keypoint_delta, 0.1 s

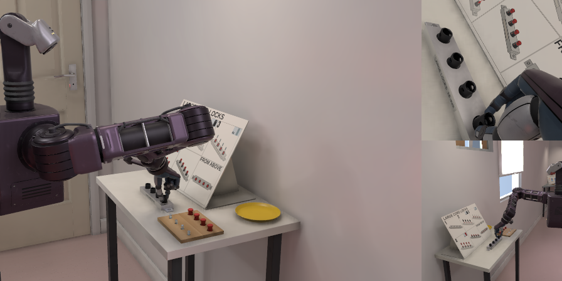R -130 549 1401, 0 100 0, 49 0 87, 6, tips 13 26 105, 13 52 105, 6 37 58, -8 34 52, -18 33 47. Base. Camera 583, 1 25 97, 100 -2 0

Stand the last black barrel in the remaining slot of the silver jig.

R500506500503499505497499494t500505499i501495499m500500500r500500500l500500500 B500500500
